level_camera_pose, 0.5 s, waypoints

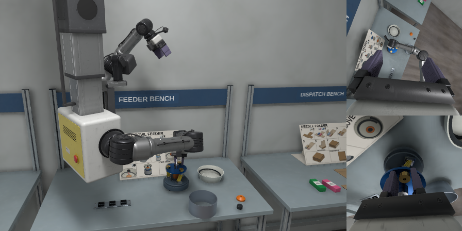R 50 781 1558, 0 100 0, 99 0 -14, 31. L -49 118 1525, 59 80 8, 40 -20 -90, 94. Base. Camera 922, 0 29 96, 100 -2 0
R513695639500600500599500486031 L488530631559580508540480410094 B500500500

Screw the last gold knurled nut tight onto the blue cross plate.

R513695639500600500599500487000
